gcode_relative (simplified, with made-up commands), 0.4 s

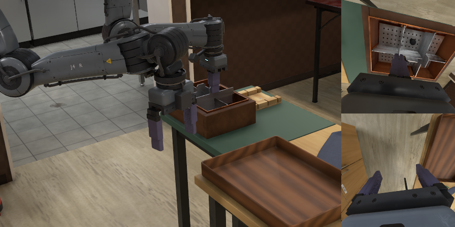R 464 3 260, 0 0 -100, 0 100 0, 94. L 116 529 120, 0 0 -100, -97 25 0, 1. Base. Camera 1261 -749 807, -67 62 -41, 70 71 -6

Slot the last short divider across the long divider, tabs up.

T2 G91 G1 X0.6 Y-0.4 Z-17.3 A0.0 B0.0 C0.0 S0.0
